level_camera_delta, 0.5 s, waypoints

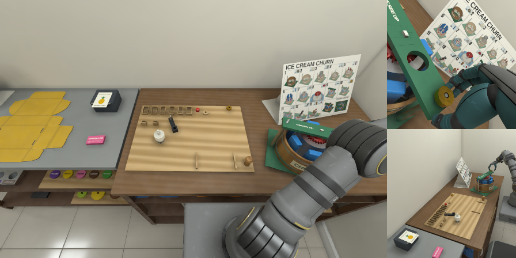R 604 495 340, 0 100 0, -2 0 100, 39, tips 14 17 104, 22 69 106, 6 68 106. Base. Head 0 52. Camera 1543, 0 79 61, 100 0 0

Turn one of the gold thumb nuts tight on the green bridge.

R472502504501501500494t499499500i498493500m499495499 B500500499 E499500
